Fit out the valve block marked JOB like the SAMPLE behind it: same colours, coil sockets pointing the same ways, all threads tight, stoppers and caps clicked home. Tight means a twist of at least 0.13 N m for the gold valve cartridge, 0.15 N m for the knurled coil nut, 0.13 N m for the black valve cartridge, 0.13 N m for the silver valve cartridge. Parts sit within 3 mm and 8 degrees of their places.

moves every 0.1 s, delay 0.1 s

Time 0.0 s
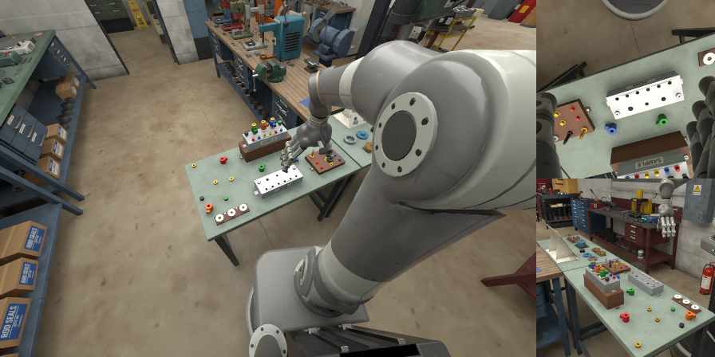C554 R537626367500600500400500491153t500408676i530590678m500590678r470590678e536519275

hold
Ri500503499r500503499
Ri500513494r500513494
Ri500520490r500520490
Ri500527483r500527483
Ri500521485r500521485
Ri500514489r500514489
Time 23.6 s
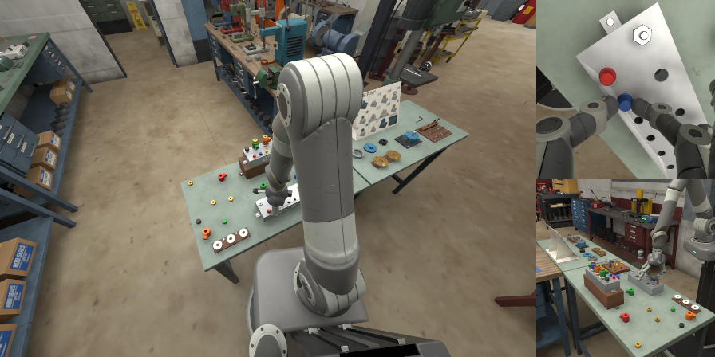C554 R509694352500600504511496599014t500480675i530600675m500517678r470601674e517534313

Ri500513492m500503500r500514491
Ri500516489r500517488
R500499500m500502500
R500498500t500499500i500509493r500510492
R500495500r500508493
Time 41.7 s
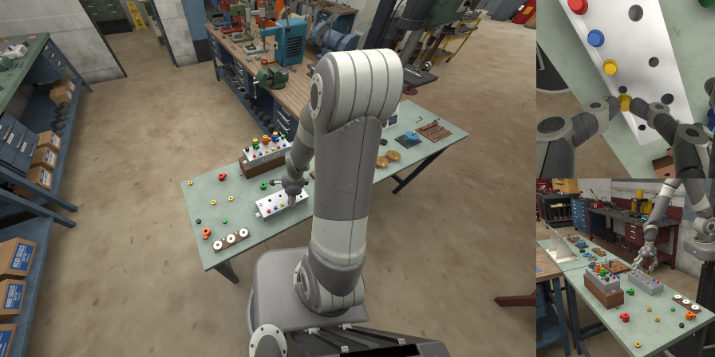C554 R526689361500600504500496600009t500482676i530595676m500514678r470595676e529531312

R501503500
hold
hold
R500501500
R500504500
R500505500
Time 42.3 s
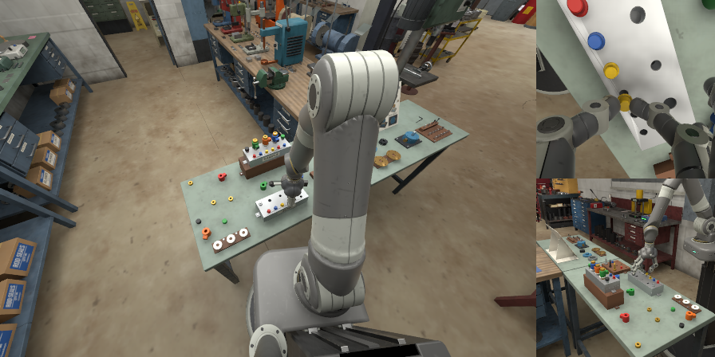C554 R526690361500600504500496600009t500482676i530595677m500514678r470595676e529533314

R500505500501500500500
R500504500
R500504500
R500505500
R500506500
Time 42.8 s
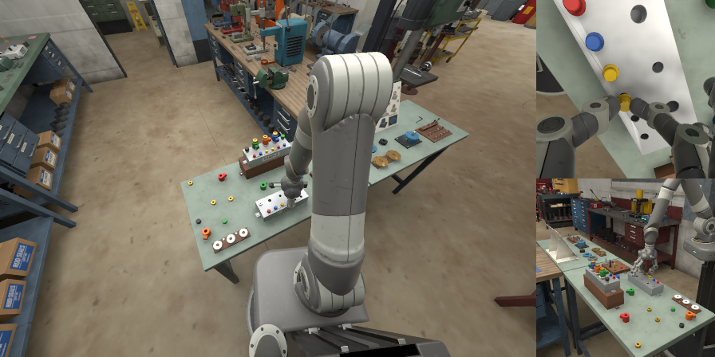C554 R526692361500600505500495600009t500482676i530595677m500514678r470595676e528534316

R500504500
hold
hold
hold
Rt500506498m500492497
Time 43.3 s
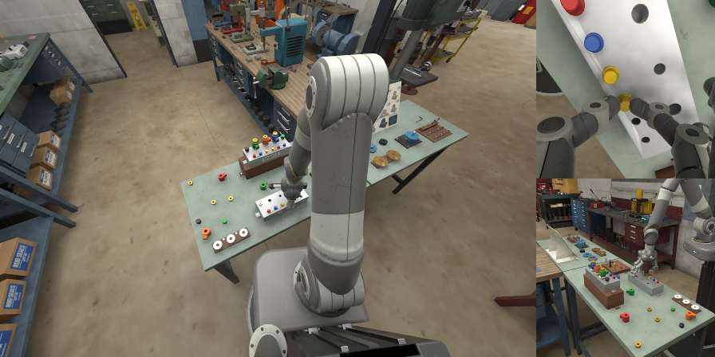C554 R526694361500600505500495600009t500482676i530595677m500514678r470595676e528535318

Rt500500501m500499500
Rt500498500m500501500
Rt500497500m500502500
Rt500496499m500503499
Rm500503500
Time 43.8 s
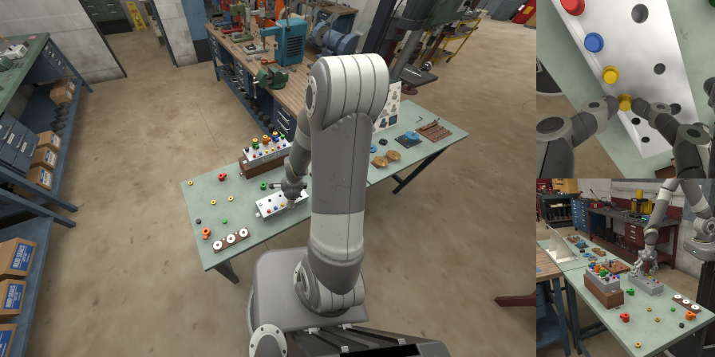C554 R526694361500600505500495600014t500480676i530595677m500517678r470595676e528535318

Rt500498500i500505497m500504500r500505497
Ri500517491r500517491
R500499500i500519489r500520488
Ri500518489r500516490
R500497500i500513490r500514490
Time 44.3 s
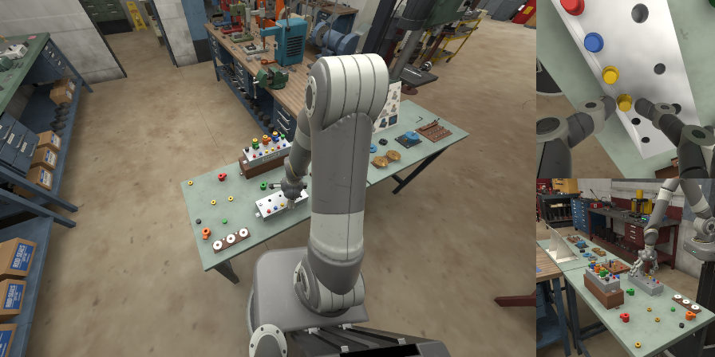C554 R526694361500600505500495600021t500477676i530609669m500521678r470609669e528535318

R500493500i500510492r500510492
R500491499i500507494r500507494
R500492497
R500494494
R500497488
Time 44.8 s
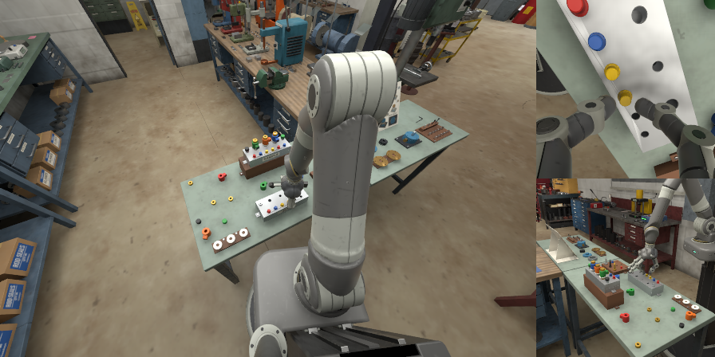C554 R526691361500600505500495600021t500477676i530624658m500521678r470624658e528533314

R500502488
R500507494
R500510499
R501511500
R501512498
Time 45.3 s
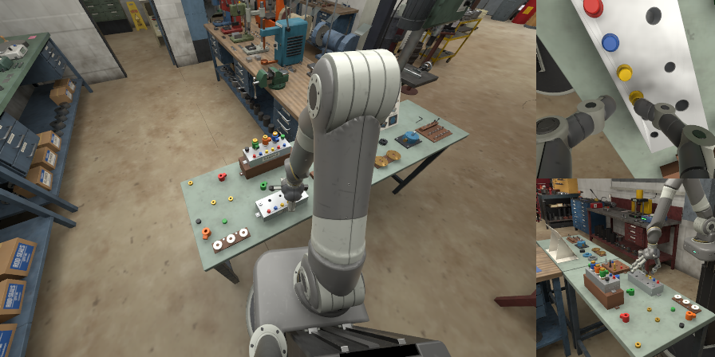C554 R526691357500600505500495600019t500477676i530624657m500519676r470624657e528532313

Rm500503503
Rm500504504
Rm500505505
Rm500506506
R501505497497500500500t500498500m500509506
R501498497m500510507
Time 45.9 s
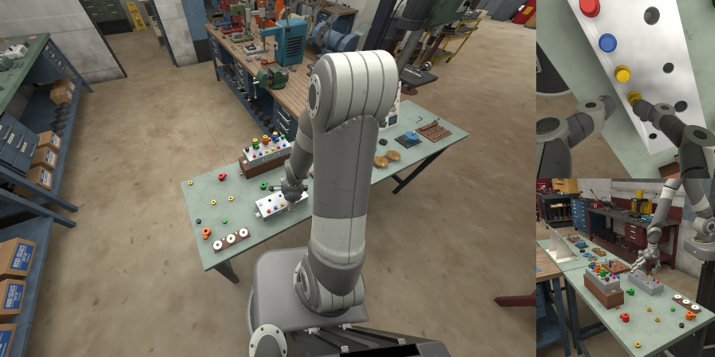C553 R526692358500600507500493600018t500477676i530624657m500518675r470624657e528532314

R501493498m500510506
R501490500m500509504
R507488506499501500500m500501499
R519487516500504500500m500496497
R531490526500506500500m500495497
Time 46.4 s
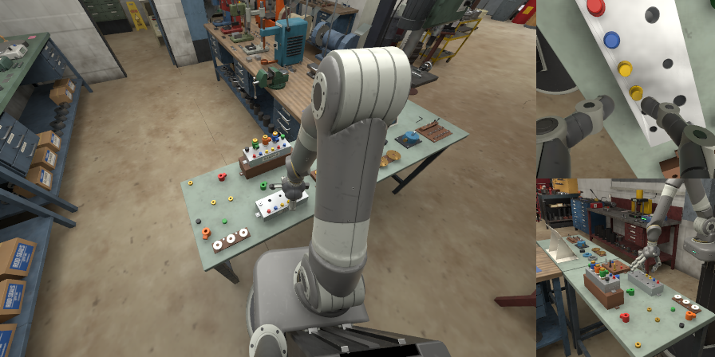C554 R527688358500600505501495600030t500475676i530624657m500528682r470624657e530530310

R540497533499508500500
R544502536499509500500m500498499
R545504537500509500500
R545504536501509500500
R544504536501509499500
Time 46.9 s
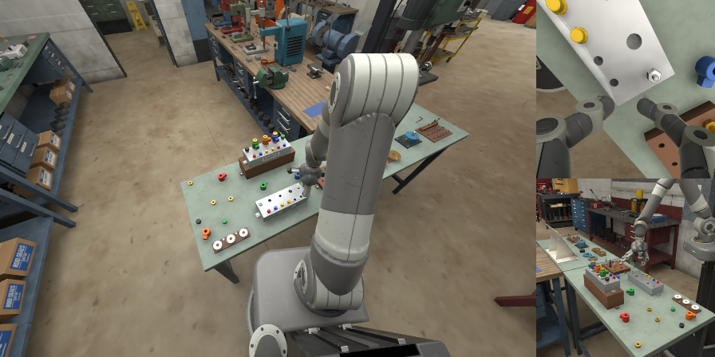C554 R548686375500600504516496599025t500475676i530624657m500523678r470624657e539535318

R544504536501508499500
R544506536501508500500
R541511533501508500500
R535519528501507499500
R523524520501505499500
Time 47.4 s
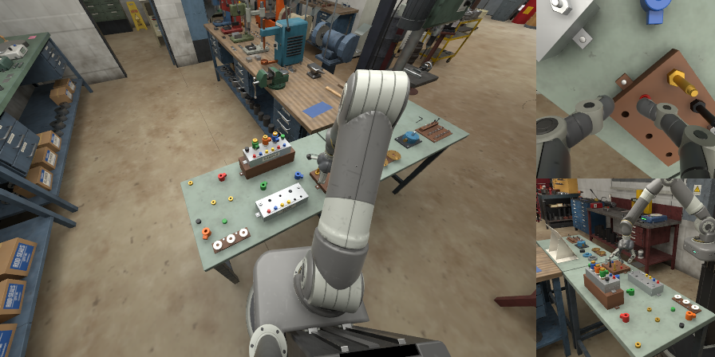C554 R572690395501600504532496595025t500475676i530624657m500523678r470624657e549546331

R510526510
R503521502
R500513499
R499506500
hold
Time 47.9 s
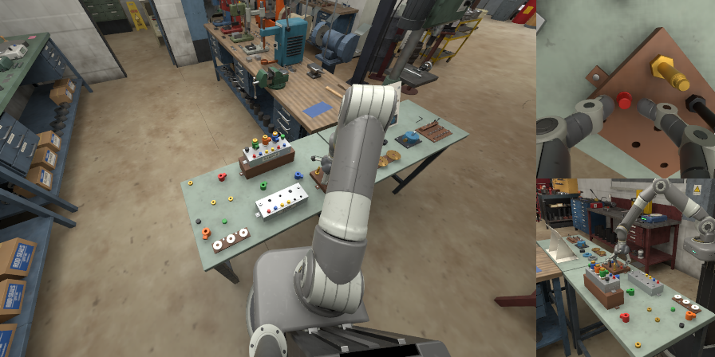C554 R579701400502600504536496593025t500475676i530624657m500523678r470624657e553556339

hold
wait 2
R500500500t500505500m500494500
hold
Rm500494500
Rt500505500m500494500
